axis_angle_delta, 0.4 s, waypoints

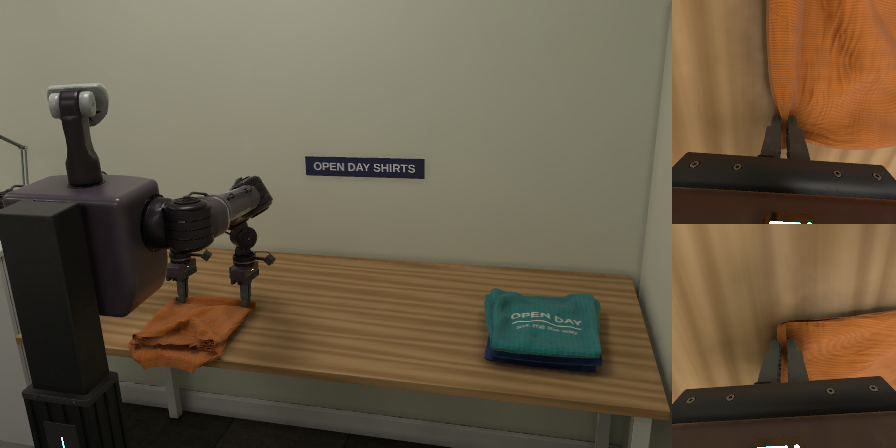R 569 -109 27, -13 0 -99, -99 0 13, 7. L 560 99 27, -12 0 -99, -99 1 12, 6. Base. Camera -1163 -920 938, 90 27 -33, 27 -96 -5

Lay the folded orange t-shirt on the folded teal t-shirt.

right position: -1.8 -0.1 15.9; rotation: 0.01 -1.00 0.00 6.9; gripper: 0.6
left position: -1.4 0.1 15.4; rotation: 0.03 -1.00 0.00 6.8; gripper: 0.6
base: 0.0 0.0 0.0
